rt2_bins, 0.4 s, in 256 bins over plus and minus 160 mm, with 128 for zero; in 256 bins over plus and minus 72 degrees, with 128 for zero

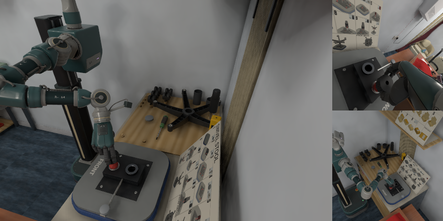R 424 -424 877, 1 0 -100, 47 -88 0, 46, tips 13 16 124, 25 77 125, 5 77 126, -10 43 56, -22 42 51. Base. Camera 741 -842 1429, -20 80 -57, 97 25 2

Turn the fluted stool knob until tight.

0 128 128 128 128 128 128 112 127 119 128 128 134 128 128 135 129 128 128 128 128 128 128 128 128 128
